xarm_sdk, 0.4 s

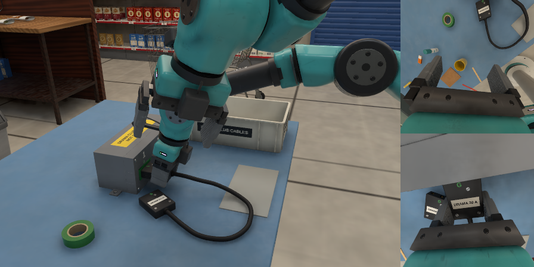R 841 69 41, 26 7 -96, 25 -97 0, 55. L 659 251 276, 41 -1 -91, -66 -70 -29, 94. Camera 374 611 486, 50 -75 -43, -84 -55 -1
right.set_servo_cartesian([840.7, 68.9, 41.0, -179.8, -15.9, 14.3])
right.set_gripper_position(494)
left.set_servo_cartesian([659.3, 251.3, 276.0, -162.4, -17.1, -48.7])
left.set_gripper_position(850)

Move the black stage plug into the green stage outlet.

right.set_servo_cartesian([838.7, 68.6, 42.1, -179.8, -15.9, 14.3])
right.set_gripper_position(720)
left.set_servo_cartesian([659.0, 251.4, 276.3, -162.4, -17.1, -48.7])
